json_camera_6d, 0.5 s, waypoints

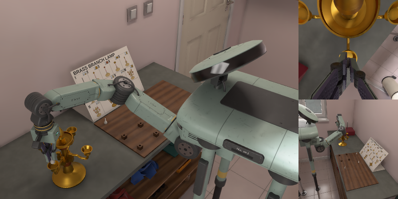R -373 214 1140, -2 81 59, 99 10 -11, 4. Base. Camera 1903, 2 -81 -59
{"arm": {"position": [-0.373, 0.214, 1.140], "rotation": [0.147, -0.584, 0.798, 0.989, 0.100, -0.110], "gripper": 0.004}, "base": [0.000, 0.000, 0.000]}

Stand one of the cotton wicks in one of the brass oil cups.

{"arm": {"position": [-0.375, 0.232, 1.155], "rotation": [0.148, -0.626, 0.765, 0.989, 0.100, -0.109], "gripper": 0.000}, "base": [-0.001, 0.000, 0.000]}
